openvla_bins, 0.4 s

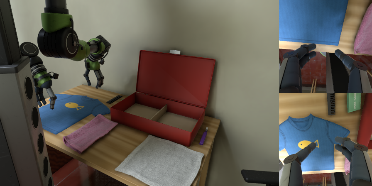R -257 -50 1102, -2 92 38, 86 21 -46, 49, tips 0 -34 146, 12 33 147, -12 33 147. L -424 51 893, -2 92 38, 87 21 -46, 49, tips 0 34 146, 12 -33 147, -12 -32 147. Base. Camera 527, 2 -92 -39

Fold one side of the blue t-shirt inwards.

126 133 139 128 128 128 100 128 128 128 128 128 128 128 128 128 128 137 132 128 128 128 99 128 128 128 128 128 128 128 128 128 128 128 128
